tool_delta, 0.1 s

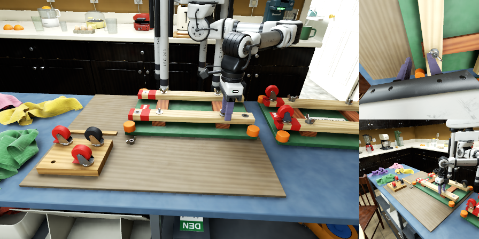R 164 365 619, 0 100 0, -3 0 100, 40. Base. Camera 1263, 1 54 84, 100 -2 0

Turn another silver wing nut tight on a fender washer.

R515508500500501490500 B500500500
